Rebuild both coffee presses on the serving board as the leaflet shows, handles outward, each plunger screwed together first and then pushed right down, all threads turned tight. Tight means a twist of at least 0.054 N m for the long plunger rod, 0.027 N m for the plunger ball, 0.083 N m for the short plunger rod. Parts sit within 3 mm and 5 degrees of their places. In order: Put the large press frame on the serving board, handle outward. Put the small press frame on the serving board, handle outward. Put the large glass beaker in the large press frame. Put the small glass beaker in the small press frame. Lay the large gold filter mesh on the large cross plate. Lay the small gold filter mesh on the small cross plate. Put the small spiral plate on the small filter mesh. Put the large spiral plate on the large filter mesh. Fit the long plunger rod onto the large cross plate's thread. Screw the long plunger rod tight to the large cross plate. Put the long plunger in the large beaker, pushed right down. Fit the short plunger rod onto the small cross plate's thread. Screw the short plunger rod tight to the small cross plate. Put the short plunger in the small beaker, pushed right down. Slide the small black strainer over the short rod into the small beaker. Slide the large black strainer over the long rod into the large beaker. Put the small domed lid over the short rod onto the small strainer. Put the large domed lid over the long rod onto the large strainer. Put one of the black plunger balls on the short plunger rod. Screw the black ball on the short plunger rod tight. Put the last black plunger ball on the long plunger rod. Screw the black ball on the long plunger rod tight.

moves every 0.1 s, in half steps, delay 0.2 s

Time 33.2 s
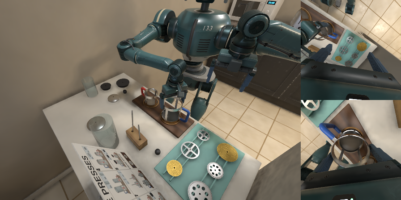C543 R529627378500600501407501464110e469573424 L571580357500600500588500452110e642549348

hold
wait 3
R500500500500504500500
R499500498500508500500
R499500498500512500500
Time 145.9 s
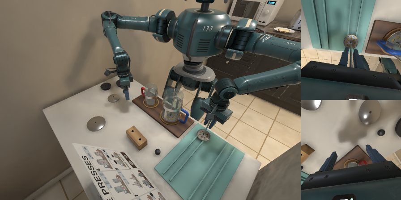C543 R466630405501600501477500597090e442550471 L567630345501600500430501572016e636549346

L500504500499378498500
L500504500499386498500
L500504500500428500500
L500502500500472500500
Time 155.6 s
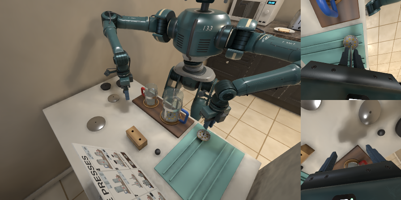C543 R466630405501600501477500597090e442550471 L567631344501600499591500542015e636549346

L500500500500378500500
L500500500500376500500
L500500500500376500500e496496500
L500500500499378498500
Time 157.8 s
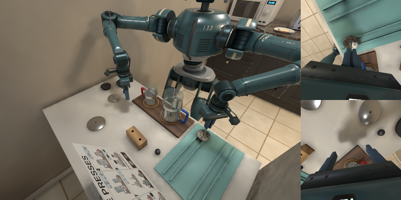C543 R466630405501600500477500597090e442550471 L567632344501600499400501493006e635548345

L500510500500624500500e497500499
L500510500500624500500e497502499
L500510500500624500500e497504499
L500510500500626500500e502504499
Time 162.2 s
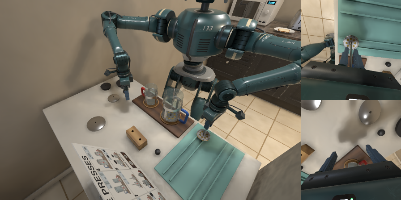C543 R466631405501600501477500597090e442550471 L567631344501600500428500430012e635547346

L500502500
L500500500500496500500
hold
hold
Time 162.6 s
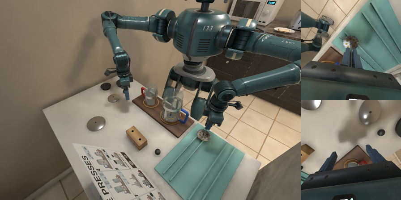C543 R466631405501600501477500597090e442550471 L566632344501600499475499403008e635548345

hold
L500504500500550500492e500496500
L500506500500600500500
L500508500500622500500e506518499
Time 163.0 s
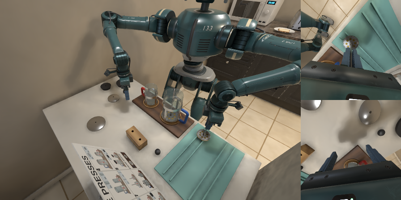C543 R466631405501600501477500597090e442550471 L566632344501600499472500404008e635548345

L500508500502624499500
L500510500502624499500
L501510502500624500500
L501510502500622500500e497502499
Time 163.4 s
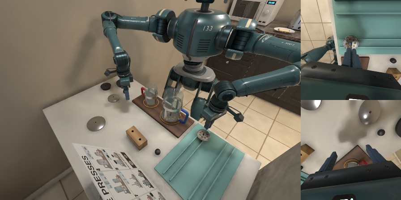C543 R466630405501600500477500597090e442550471 L566632344501600500408501460005e636549345

L500510500502624499500e495498498
L500510500502624499500e495500498
L503510501500624500500e500502500
L503510501500624500500e500502500
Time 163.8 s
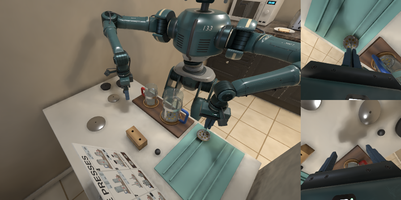C543 R466630405501600500477500597090e442550471 L566632344501600499412501547005e635550345

L500510500502624499500e499504498
L500510500502624499500e499502498
L501510502500624500500e497500499
L501510502500624500500
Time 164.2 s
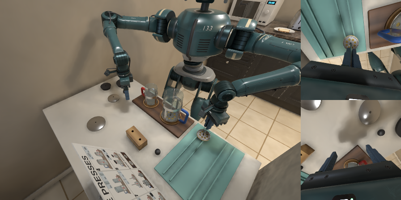C543 R466630405501600500477500597090e442550471 L566632344501600499481501598005e635549345

L500510500502624499500
L502510499502624499500
L503510501500624500500e500500500
L503510501500624500500e500498500
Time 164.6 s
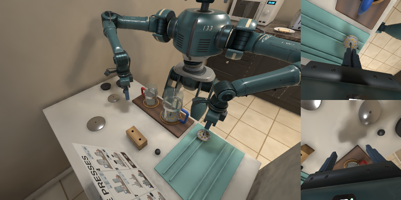C543 R466630405501600500477500597090e442550471 L566632344501600499565500576005e635550345

L500510500502622499500e499502498
L500510500500622500500e495502498
L500510500500624500500
L500510500500624500500
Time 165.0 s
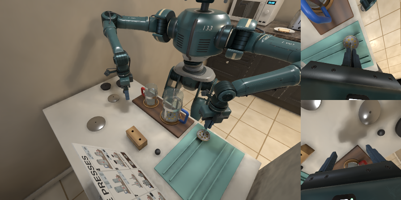C543 R466630405501600500477500597090e442550471 L566632344501600499600499497005e635549345

L502510499500624500500
L503510501500626500500e500500500
L502508499500610500511e500498500
L500504500500526500500e500498500
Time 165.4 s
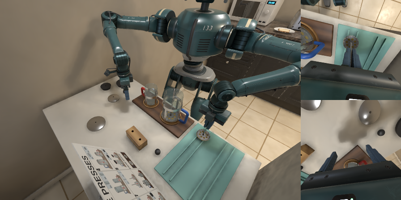C543 R466631405501600500477500597090e442550471 L566632344500600499560499420005e635550345

L502500499500434500500
L503498501500388500500
L500496500500378500500e500496500
L500496500500376500500
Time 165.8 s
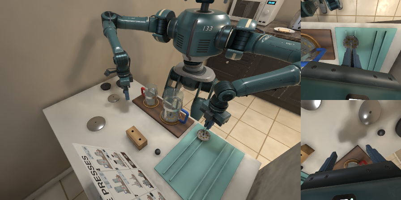C543 R466631405501600501477500597090e442550471 L567632344501600499561499421005e636549345

L500496500500376500500
L500500500500378500500e496498500
L500502500500378500493
L500502500500378500500
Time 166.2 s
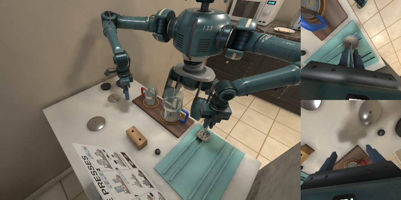C543 R466631405501600501477500597090e442550471 L567631345501600500600499499016e636549346

L500506500500394500488
L500508500500478500500e495502498
L500512500500566500500e495500498
L502518499500614500500e495502498
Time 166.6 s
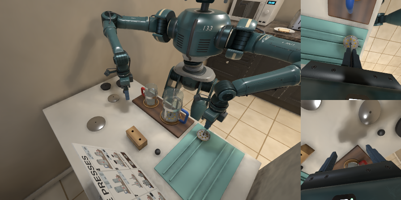C543 R466630405501600500477500597090e442550471 L566632345501600499573500568005e636550345

L502520499502624499500e492506498
L502520499502626499500e492506498
L502520499500626500500e495506498
L503518501502626499500e499506498
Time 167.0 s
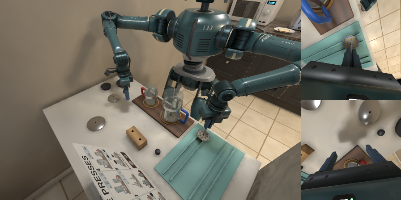C543 R466631405501600500477500597090e442550471 L566632345501600499600499498006e635549345

L504518500502626499500e495506498
L504518500500626500500e497506499
L504518503502620499500e499506498
L504518500500578500500
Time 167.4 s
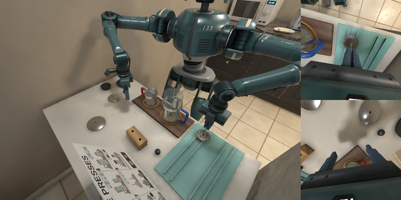C543 R466631405501600500477500597090e442550471 L566632344501600499561499421005e635549345

L503518501502532499500
hold
L504518500
R498500496 L504514500
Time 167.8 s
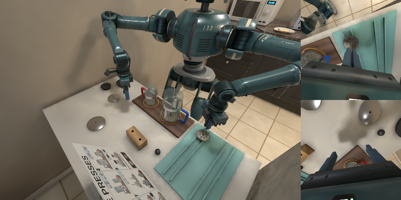C543 R466630405501600500477500597090e442550471 L566632345500600499521499402005e635549345

R484500495 L504490500
R465500494 L504456500
R437500493 L497412499500496500500
R411500491 L496386502500490500500e517454516
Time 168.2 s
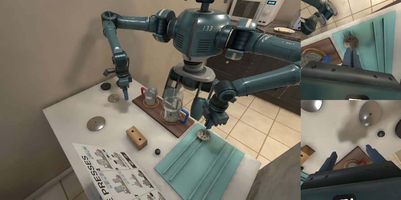C543 R463631404501600501477500597090e442550471 L567631344501600500520500402005e636549346

R398502486 L493374504500486500500e511448517
R400500487 L489372508500484500500e501450515
R425500490 L474374519499482498500e485448510
R452500494 L458384531499480498500e464442508
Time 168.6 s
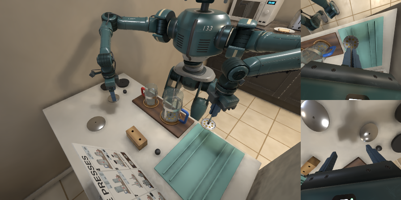C543 R445631402501600500477500597090e441552473 L566606345500600500528500404005e639540349

R476500497 L437404547500480500500e439440505
L419424561500478500500e420440506
L407448572500478500500e404444510
L401464578500478500500e395450515
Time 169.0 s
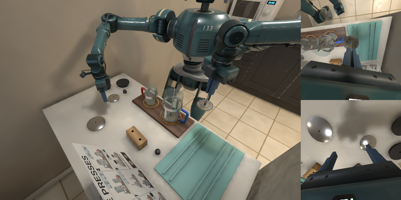C543 R436630400501600500477500597090e441553472 L555583353501600500541499409005e632528351

L397476580501478502500e391458521
L397486580501478502500e390466527
L396494580501478502500e387476535
L396500580500478500500e387482542
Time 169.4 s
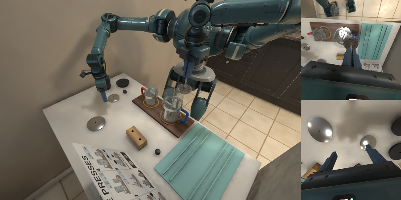C543 R436630400501600500477500597090e441553472 L534576370501600500556499417005e610517354

L396508580498480501500e388492548
L397518580499480503500e390502554
L403536574501482502500e398514554
L414554564501482502500
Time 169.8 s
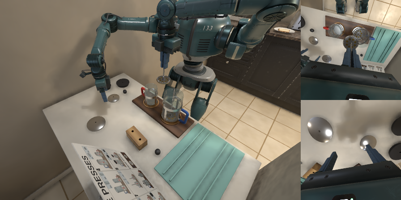C543 R436630400501600500477500597090e441553472 L512576388501600499568498427005e585513363

L441576543499486503500
L470586520499488503500
L490564503
L499532498500498500500
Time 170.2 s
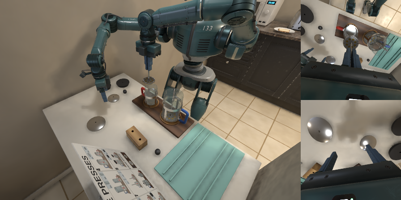C543 R436630401501600500477500597090e441553472 L497589400501600499576499436005e566518374

L501510497
hold
hold
hold
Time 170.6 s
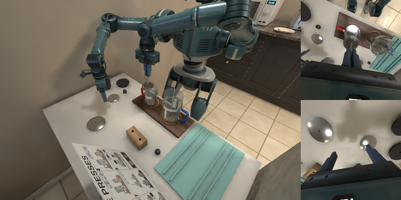C543 R436630400501600500477500597090e441553472 L496596400500600499578499437005e563522373

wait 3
L508500511494500506500
L519502524488500511500e514464518
L528508535482500517500
L530514536480500518500
L521522523486500512500
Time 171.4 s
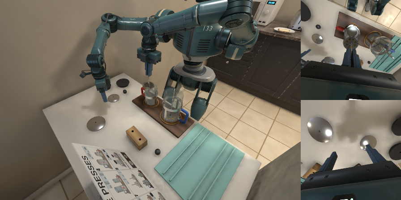C543 R436631400501600500477500597090e441553472 L498596402496600495578499437005e564518375

L507526510
L501528502
L501530502501500497500
L499536498508500494500
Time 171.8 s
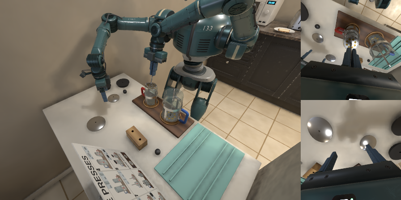C543 R436630401501600500477500597090e441553472 L502600407487598484578500437005e565513380

L494542492516500487500
L491546487521500484500
L491552487519500485500
L496560493511500492500e480546488
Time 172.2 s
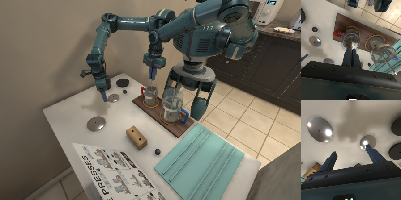C543 R436630401501600500477500597090e441553472 L501608407492599490578500437005e562519377

L500566500
L501568502
L500564500e482542496
L500548500e488542490
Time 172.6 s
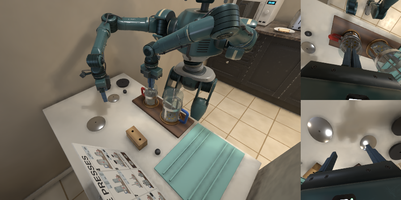C543 R436630400501600500477500597090e441553472 L500621405500600499578500437005e558530373

L500528500e495528491
L500510500e499514494
L500506500e500510496
Le500502500
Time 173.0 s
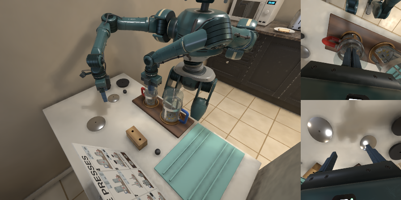C543 R436630400501600500477500597090e441553472 L500631405500600499578500437005e555537372

hold
hold
L500502500
L500500500502500499517
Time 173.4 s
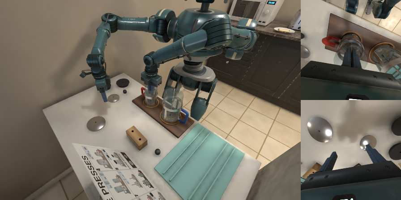C543 R436630401501600500477500597090e441553472 L500631405500600499578499437005e555538372

hold
R500500500
hold
L500498500
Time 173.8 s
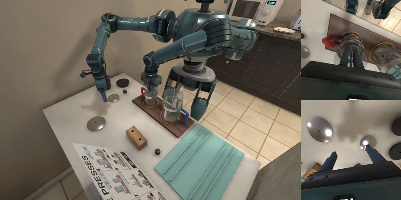C543 R436630400501600500477500597090e441553472 L500631405500600499578499437019e555538372

L500484500
L500466500
L499436498
L500412500
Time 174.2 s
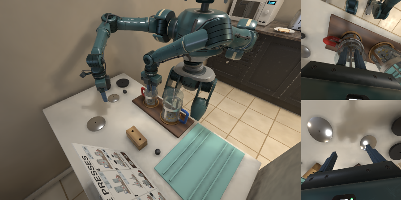C543 R436630400501600500477500597090e441553472 L500629405500600499578500437022e556537372

L500402500
L505408497500500500500
L525426482e542456489
L551446464e560458473
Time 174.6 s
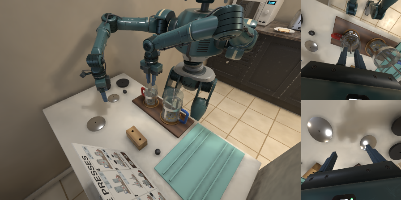C543 R436630400501600500477500597090e441553472 L500610405500600500578500437022e560529371

L577466445500498500500e581466457
L596482433500496500500e599476447
L605494428e609486449
L605500428499498498500e613494453
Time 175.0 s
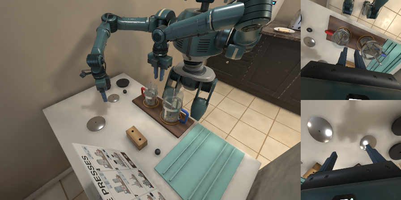C543 R436630400501600500477500597090e441553472 L513600396499600499579500438022e573520365

R500500500 L605506428499496498500e614502460
L604512427e618510467
L601520430e616520475
L593526437501498497500e606526482
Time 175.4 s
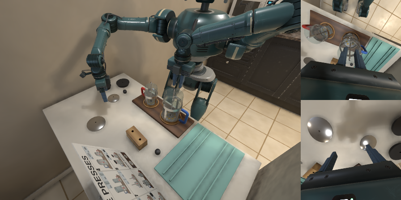C543 R436630400501600500477500597090e441553472 L535600381499600499580500440022e597519355

L567530455e573524488
L538530473e536518492
L516520487
hold
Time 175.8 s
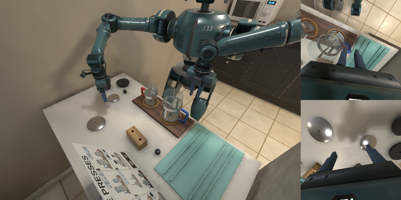C543 R436630400501600500477500597090e441553472 L552606369500600500581500441022e619524351

L500500500
hold
hold
B500503500
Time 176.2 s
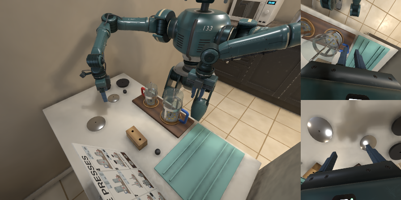C543 R436630400501600500477500597090e441553472 L553607368500600500581500441022e620525350

B499509500
B499516500
B498523499
B498528499
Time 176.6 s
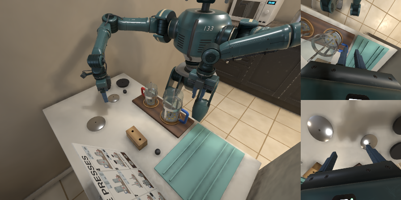C543 R438631399501600500477500597090e443553471 L555607367501600500581499441022e621525349

B498531499
B498534499
B497535499
B497535499
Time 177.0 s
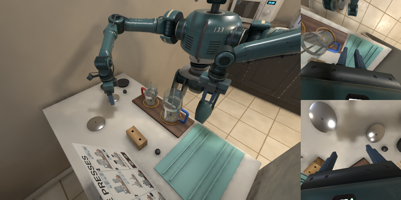C543 R448631394501600500477500597090e452553466 L565607361501600500580499441022e631525344

B497533499
B498531499
B498527499
B499522500
